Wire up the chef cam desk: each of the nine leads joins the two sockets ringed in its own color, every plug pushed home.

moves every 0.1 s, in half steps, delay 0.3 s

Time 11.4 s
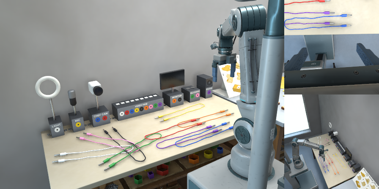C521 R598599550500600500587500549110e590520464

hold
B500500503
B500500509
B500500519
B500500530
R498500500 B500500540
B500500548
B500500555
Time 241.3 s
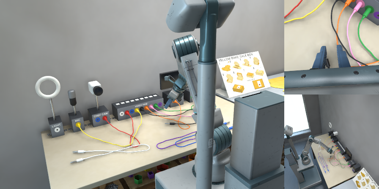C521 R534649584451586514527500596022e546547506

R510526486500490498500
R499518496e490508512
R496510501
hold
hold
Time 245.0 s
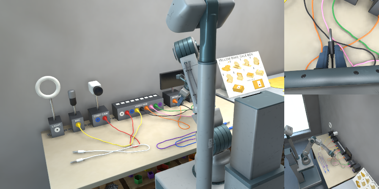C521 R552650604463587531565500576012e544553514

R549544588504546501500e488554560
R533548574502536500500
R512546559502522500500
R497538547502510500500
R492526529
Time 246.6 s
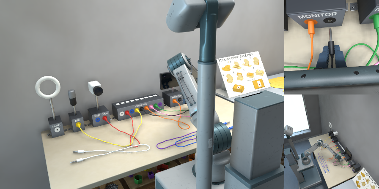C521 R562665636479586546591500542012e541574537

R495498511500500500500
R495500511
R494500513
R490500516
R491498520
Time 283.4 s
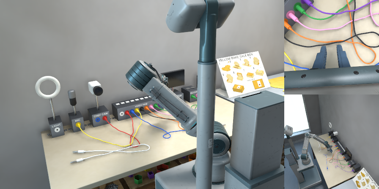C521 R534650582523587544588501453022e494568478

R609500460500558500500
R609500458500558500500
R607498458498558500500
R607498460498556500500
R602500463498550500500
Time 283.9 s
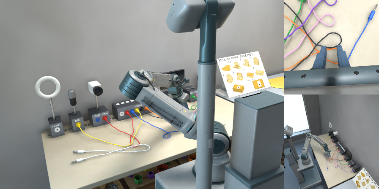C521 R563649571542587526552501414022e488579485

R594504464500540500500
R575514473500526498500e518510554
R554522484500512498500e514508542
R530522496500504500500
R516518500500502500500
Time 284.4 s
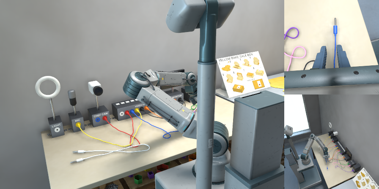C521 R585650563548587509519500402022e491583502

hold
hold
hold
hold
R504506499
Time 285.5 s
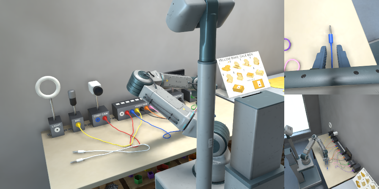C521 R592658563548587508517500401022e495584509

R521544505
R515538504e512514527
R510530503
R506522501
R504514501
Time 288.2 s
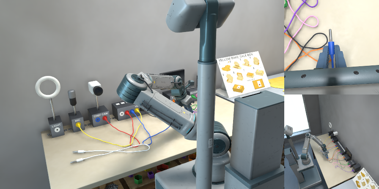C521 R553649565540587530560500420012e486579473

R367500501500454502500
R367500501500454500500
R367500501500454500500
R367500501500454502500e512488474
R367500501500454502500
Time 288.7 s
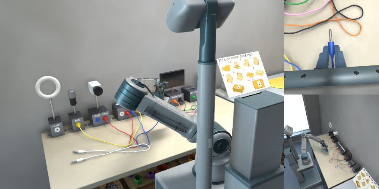C521 R514649565523587545590499456012e487577456

R367500501500454502500
R367500501500452500500
R367500501500452500500e505492509
R367502501502452502500e499498518
R369510502502454502500
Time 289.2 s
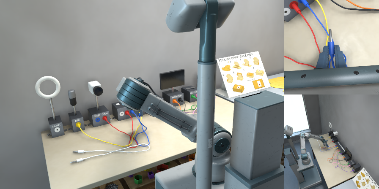C521 R479650565502587550600499497012e490574452

R371520502500456502500
R375530502500460500500
R388538508500470502500e473534540
R407544515500480502500
R435542525500490500500
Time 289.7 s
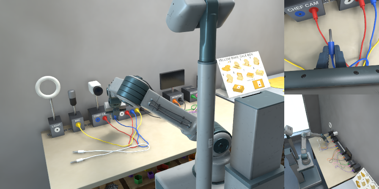C521 R447653565484587547594499533012e488575459

R458536532500496500500
R478526529
R491516520
R499506508
R500502502
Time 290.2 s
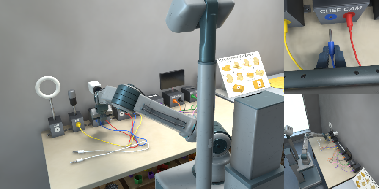C521 R431663571479587545591500542012e481586469

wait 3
R500500502
R501500508
R500502514
R499502518
R497502519
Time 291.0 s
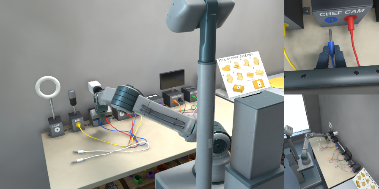C521 R430664572479586546591500542012e481587470

R494500515500498502500
R493498511
R495498511
R495500511
R494500513
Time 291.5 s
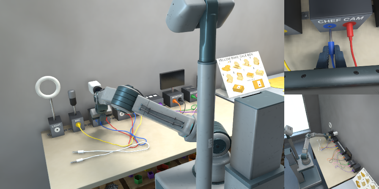C521 R429664576478586546590501543012e480588475

R492500517
R491500521
R491500523
R489500524e493522519
R487500524502500500500e492522517
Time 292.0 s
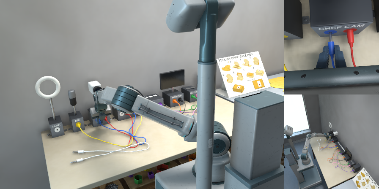C521 R428665580478586545590501543012e480591478

R488500526
R487500524
R489500522
R487500524
hold
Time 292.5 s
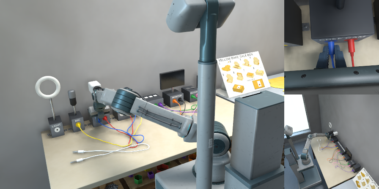C521 R426664584479587545591500542012e478594483

R491500521
R494500513
R499502504
hold
R501502504
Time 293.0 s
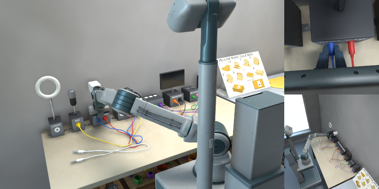C521 R426664584480588544591500542012e479595483

R499500504
hold
R499500504502500500510
hold
R502500502
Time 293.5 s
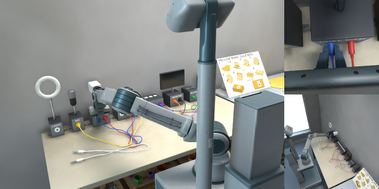C521 R426664584479587545591500543012e479594482

R503488493
R504474483
R507458465500496500500
R509448446498490500500
R505448423498474500500e533432447
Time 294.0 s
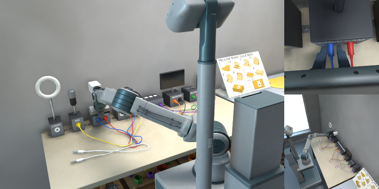C521 R426663584479586546591500543022e479592481

R501456405498458498500e547420447
R499472393498448498500e557416458
R496482389498444498500e560420469
R494492388498444498500e559432477
R494496386497444496500e556442484
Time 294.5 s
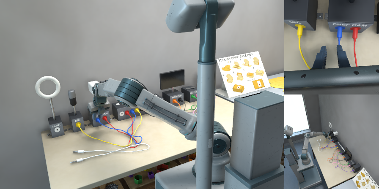C521 R427651562467587537575500566022e489573468

R494498388497444496500e551450491
R494498390499444496500e548458493
R496498398500448498500e540468494
R495500408500454498500
R490512429498468498500
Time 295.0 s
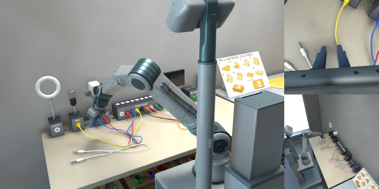C521 R425649535456588517537500593022e504558464

R485524452498480498500
R487526478
R493518493
R498510500500500500500
hold
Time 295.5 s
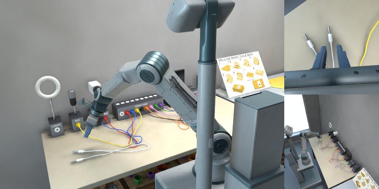C521 R423652516454589503507500600022e506556463

hold
R500498500
R500500500
R496508501
R492518501
R488530502500498500500
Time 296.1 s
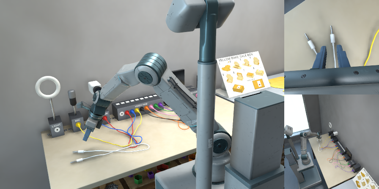C521 R422654516454589503506500600022e506557464

R484540504500496500500
R480550505500496502500e467530513
R478554503500496502500
R484550500
R488540502
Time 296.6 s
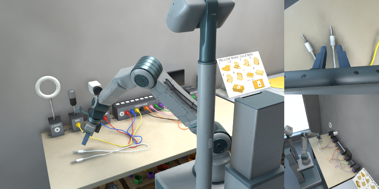C521 R418663516454589502504500600022e500562466

R492528501
R496518501
hold
R500502500
hold
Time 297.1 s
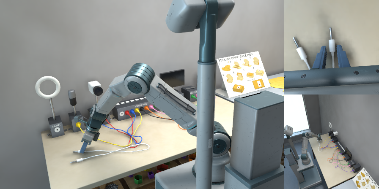C521 R415673517453588501503500600022e495567469

hold
R500500500500500500478
hold
hold
hold
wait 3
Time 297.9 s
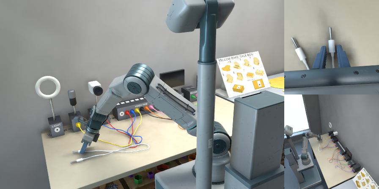C521 R415673517453588501503500600013e495567469

hold
R502484500
R502466502
R512444510500504500500
R522430527500510500500e528470486
R544424552500524500500e534466485
R563428574500536500500e539466488
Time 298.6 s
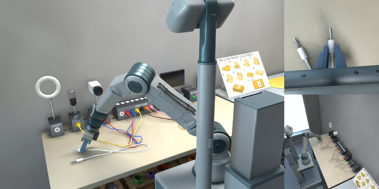C521 R416666517453588502504500600012e497564468

R577446590500546500500e534472495
R585464599500550500500e522482501
R585482603500552502500e511492505
R587492603502552502500
R590500604502550500500
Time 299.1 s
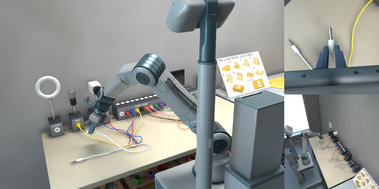C521 R433651537456588517537500593012e506557466

R588506605500550500500
R587518603500552500500e471524524
R583528599502550500500e462534528
R570538591502542500500e461540538
R554542583502534500500e464542546
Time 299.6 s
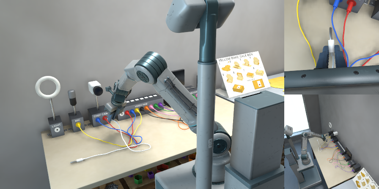C521 R453650562466588534572501569012e504559471

R528542569502520500500e468540547
R505536552502510500500e476536542
R497526533e484526531
R495514519e490516518
R495504509e495506509
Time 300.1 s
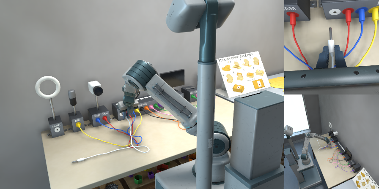C521 R467662585479587544590500544012e495569483

Re499502504
R500500500
hold
hold
R501500504
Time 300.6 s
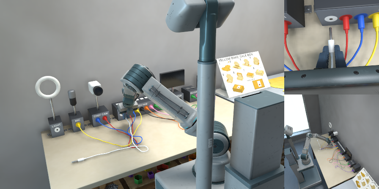C521 R466664587479587544590500544012e493571485

R499500510500500502500
R498500514
R496500515
R494500515
R494500513
R495500511
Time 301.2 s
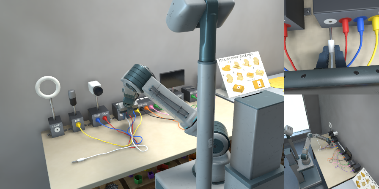C521 R466664590478587544590500544012e493572487

R495498511
R494500513
R492500517
R491500520
R491500521
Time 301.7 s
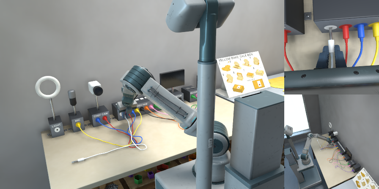C521 R464664593478587544590500544012e492574490

R489498524
R488500526e490522516
R486500528
R486500528
R489500522
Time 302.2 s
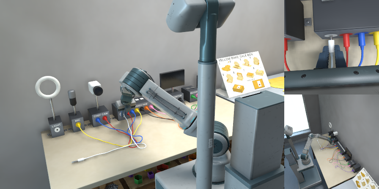C521 R462664598479588543590500544013e491578493

R489500522
hold
hold
R495500507
R500500498
